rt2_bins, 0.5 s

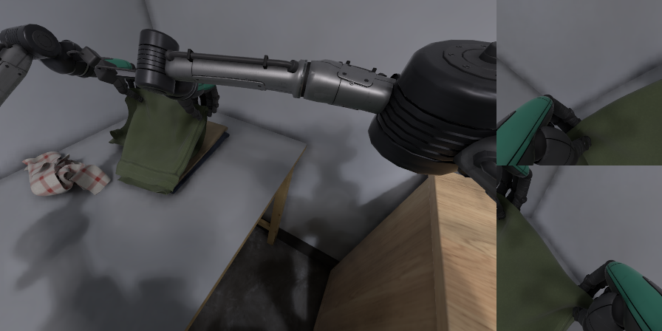R 657 129 132, 25 -1 -97, 97 -8 25, 3, tips 11 42 122, 20 59 126, 4 61 126, -13 54 122, -28 53 109. L 749 318 136, 23 -9 -97, -91 34 -25, 0, tips 21 -44 122, 20 -62 126, 3 -56 124, -13 -51 122, -27 -54 109. Base. Head 0 27. Camera 228 0 380, 70 0 -71, 0 -100 0

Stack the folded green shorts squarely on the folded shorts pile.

0 144 119 108 128 128 125 255 128 128 128 128 128 128 128 128 128 128 128 128 128 128 128 145 119 109 128 125 126 255 128 128 128 128 128 128 128 128 128 128 128 128 128 128 128 128 128 128 128 128
